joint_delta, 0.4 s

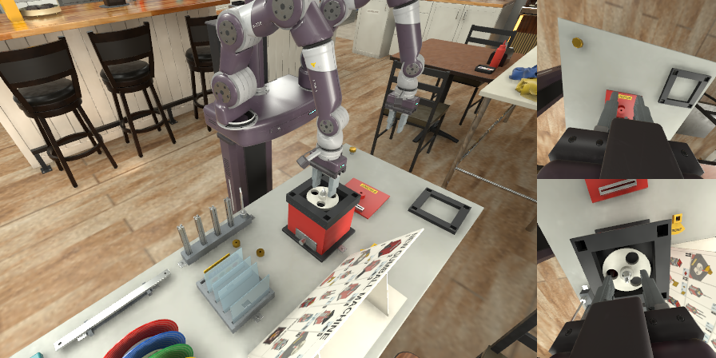R joints -14 14 41 106 2 19 -78, 363 -112 205, 0 1 -100, 100 0 0, 48. L joints 23 17 28 113 0 22 70, 354 312 234, 0 0 -100, 100 5 0, 30. Torso joints 778. Base. Camera 722 -656 772, -57 51 -64, 68 73 -2

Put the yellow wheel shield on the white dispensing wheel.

R487515426433483625529500 L499502499498500501501500 B500500500
